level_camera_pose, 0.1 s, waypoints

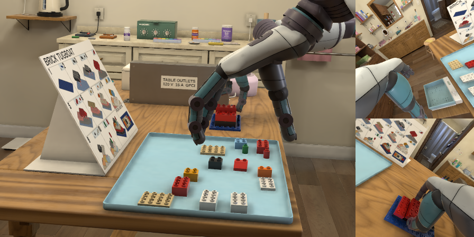R 166 373 1813, -2 100 0, -99 -2 12, 36, tips 21 19 153, 21 96 155, 9 55 79. L 112 223 895, 0 100 0, 100 0 7, 119, tips 22 14 152, 30 -130 154, 6 -130 154. Base. Camera 438, 1 23 97, 100 -4 0
R541593703498600500401498512036t500500500i500500500m500500500 L528556474500600500600500507119t500500500i500500500m500500500 B500500500

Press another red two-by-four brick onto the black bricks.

R541597703498600500401498511022t503532494i504469494
